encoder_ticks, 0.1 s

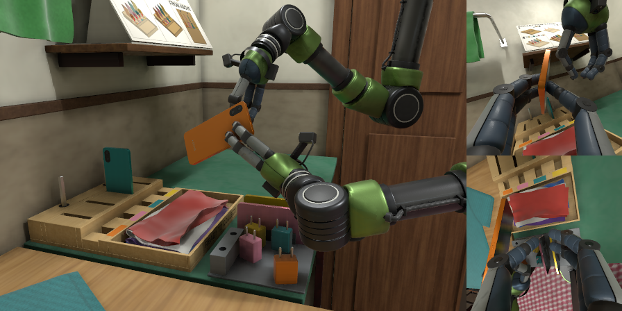R joints -15 0 128 31 -81 132, 503 -49 233, 33 11 -94, -37 -90 -23, 15, tips 0 -16 146, 12 15 147, -12 15 147. L joints 3 -12 91 101 -79 -49, 497 55 224, 70 -53 48, -41 -84 -35, 2, tips 0 9 144, 12 -10 147, -12 -9 147. Torso joints 678. Base. Camera 467 710 350, 6 -97 -25, -100 -6 -1
1880,2052,3503,2405,1122,3548,15,0,-16,146,12,15,147,-12,15,147,2078,1913,3081,3194,1154,1493,2,0,9,144,12,-10,147,-12,-9,147,678,0,0,2048

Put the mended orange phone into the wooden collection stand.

1892,1940,3558,2374,1160,3432,15,0,-17,146,12,15,147,-12,15,147,2069,1892,3134,3173,1209,1596,0,0,-13,132,12,10,137,-12,10,137,678,0,0,2048
